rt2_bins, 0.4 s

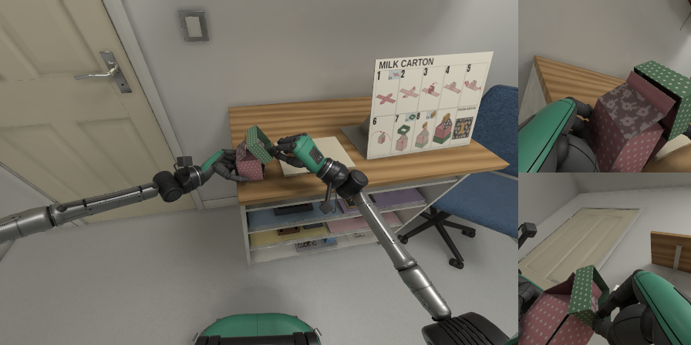R 538 -55 97, 54 76 -37, 15 34 93, 0, tips 17 41 124, 19 52 126, 6 45 62, -10 43 56, -22 42 51. L 538 26 30, 2 -92 -40, -99 5 -16, 45, tips 15 -7 124, 15 -91 126, 7 -43 70, -10 -41 62, -21 -40 56. Base. Head -2 41. Camera 140 -3 450, 67 -2 -74, -3 -100 0

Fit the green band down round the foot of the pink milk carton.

0 128 130 128 128 128 128 255 128 128 128 128 128 128 128 128 128 128 128 128 128 128 128 128 128 128 128 128 128 139 128 128 128 128 128 128 128 128 128 128 128 128 128 128 128 128 128 128 128 128
